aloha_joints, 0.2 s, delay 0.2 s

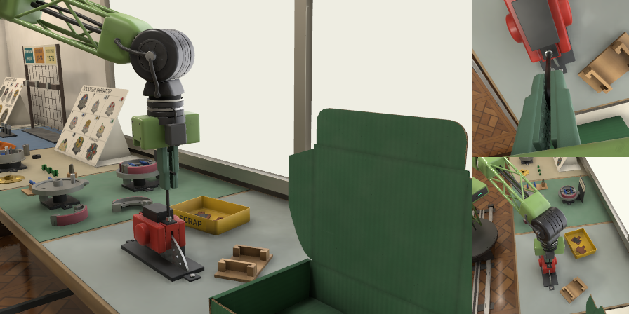R joints 6 47 64 1 70 41, 1036 -98 148, -1 2 -100, 73 68 0, 4. Torso joints 538. Base. Camera 1286 -922 395, -15 97 -21, 99 15 -2
[0.105, 0.826, 1.112, 0.022, 1.220, 0.711, 0.04, 0.538, 0.000, 0.000, 0.000]

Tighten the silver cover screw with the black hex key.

[0.108, 0.814, 1.141, 0.027, 1.189, 1.361, 0.00, 0.538, 0.000, 0.000, 0.000]
